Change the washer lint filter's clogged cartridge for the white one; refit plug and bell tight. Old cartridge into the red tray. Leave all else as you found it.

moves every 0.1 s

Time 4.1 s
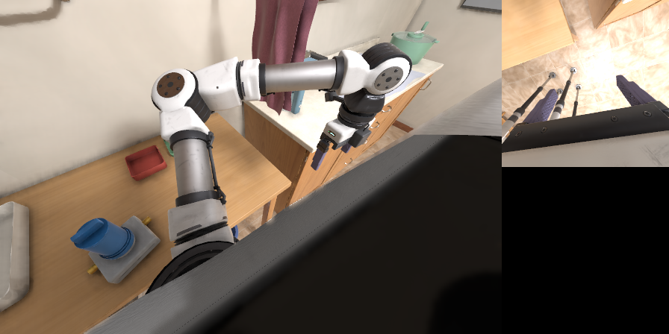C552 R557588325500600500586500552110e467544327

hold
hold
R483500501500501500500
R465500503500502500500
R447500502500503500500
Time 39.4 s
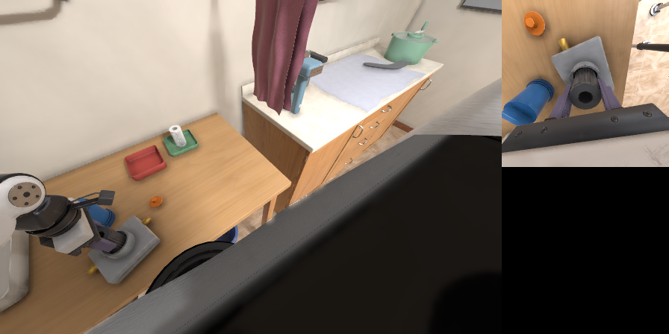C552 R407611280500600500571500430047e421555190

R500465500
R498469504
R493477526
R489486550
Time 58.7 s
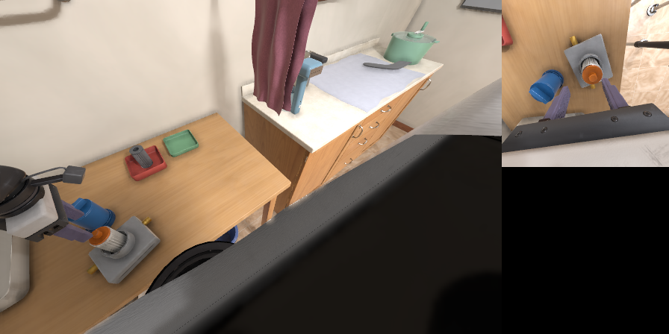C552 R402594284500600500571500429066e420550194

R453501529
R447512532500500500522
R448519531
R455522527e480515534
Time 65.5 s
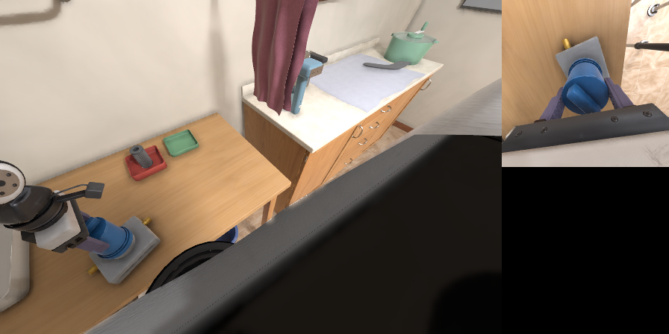C552 R407605280501600500564500424069e420557191

R500502500500548501500
R500501500500548501500
R500501500500547500500
R500501501500547500500
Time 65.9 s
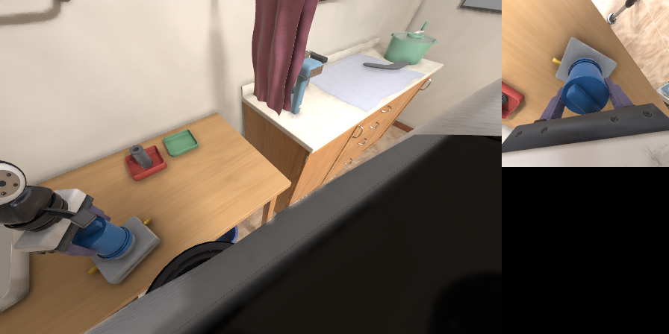C552 R407605280500600500501500400069e418563191

R500502501500548500500
R499502501500548500500
R499501501500547500500
R499501501500547500500
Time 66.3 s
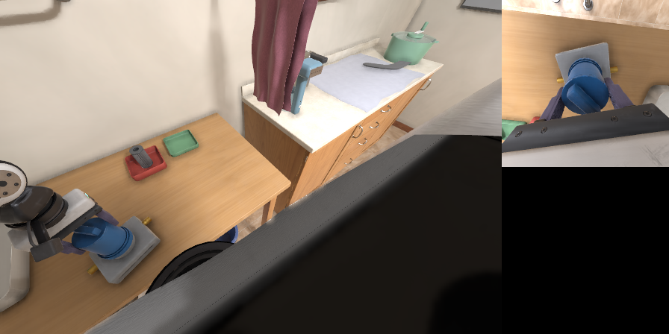C552 R407605280500600500436500423069e417568193

R499502501500547500500
R499502501500548500500
R499501501500548500500
R499501501500547500500
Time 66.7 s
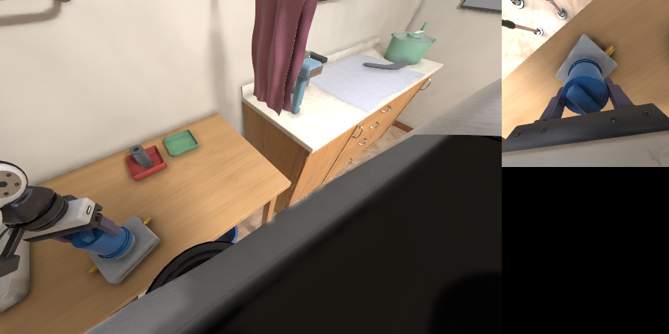C552 R407605280500600500402500482069e416573194

R499502501500547500500
R499502501500547500500
R499501501500548500500
R499501501500548500500
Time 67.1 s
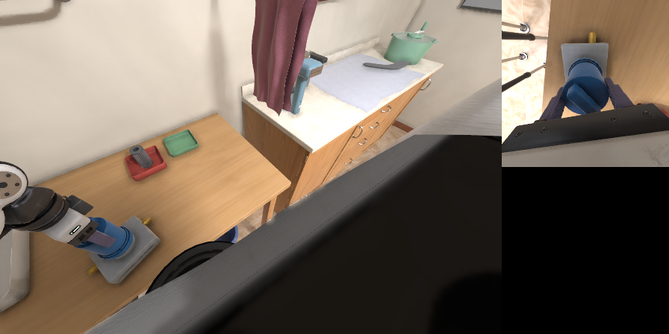C552 R407605280500600500413500549069e415577195

R500502502500547500500
R500502502500547500500
R500502502500548500500
R500501501500548500500
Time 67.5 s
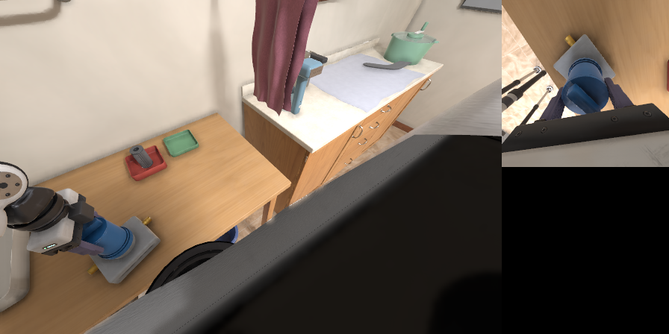C552 R407605280500600500464500593069e414581196

R500501501500547500500
R500502501500547500500
R500502501499548500500
R500502501499548500500
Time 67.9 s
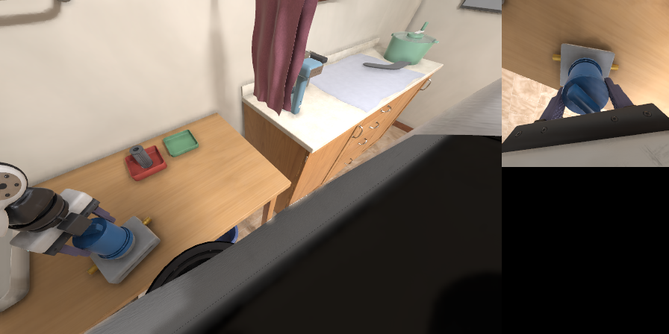C552 R407605280500600500532500595069e414584197

R500501501499547500500
R500501501499547500500
R500502501499545500500
R500502501499540500500
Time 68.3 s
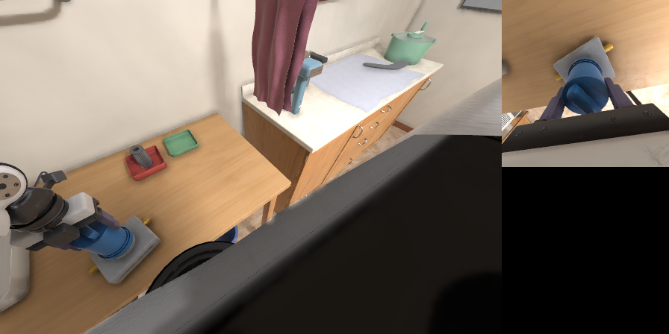C552 R407606280500600500584500554069e414587199

R500502501499527500500
R500502501500513501500
hold
hold
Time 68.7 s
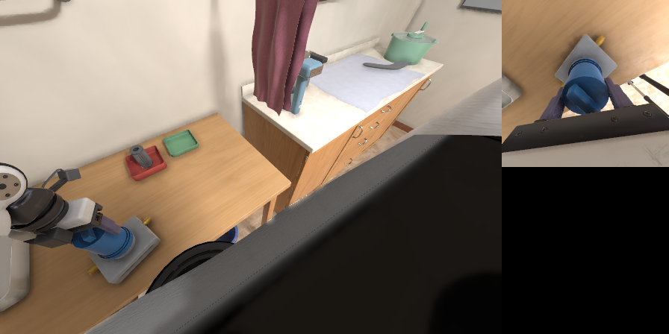C552 R407606280500600500595500530069e414588199

R500500500500500500511
hold
hold
hold
hold
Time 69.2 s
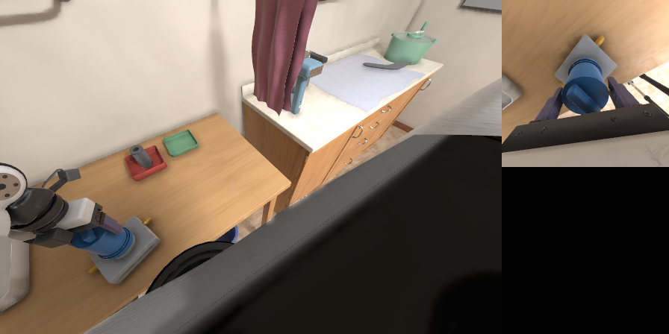C552 R407606280500600500595500530080e414588199

hold
hold
R500501500500488500500e502484494
R500501501500471500500e507457482
R500501500499457500500e513428478
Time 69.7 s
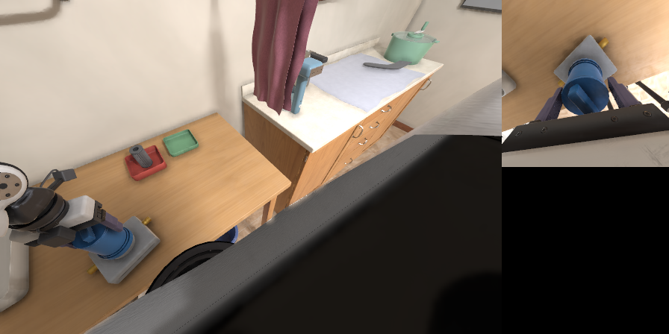C552 R407606280500600500588500548080e415580196

R500500500500448500500e515433483
R500500500500443500500
R500500500501441500500
R500500500500441500500
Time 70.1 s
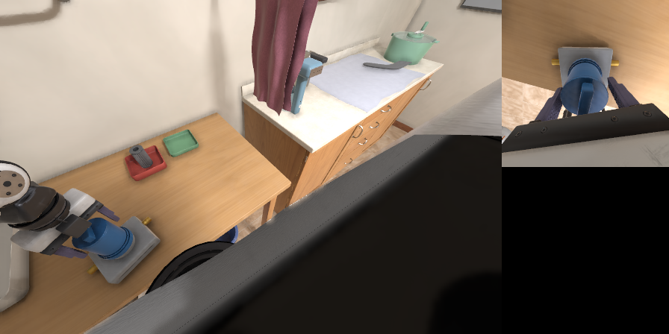C552 R407606280500600500527500596080e419560191

R501500499500442500500
R500500500500442500500e507478498
R500500500500442500500e506482499
R500499500500442500500
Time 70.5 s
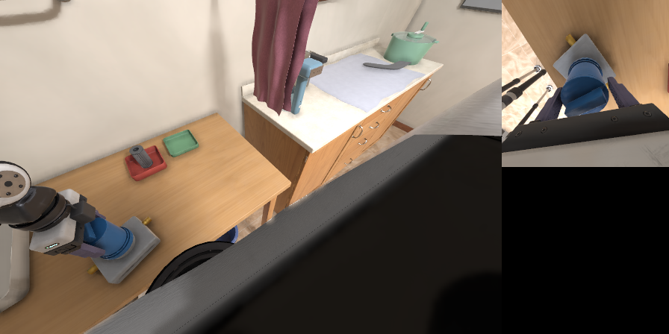C552 R407606280500600499445501584080e422552191

R500500500500442500500e505487499
R500500500500442500500
R500500500500442501500e505488500
R500499500500442501500e503494499
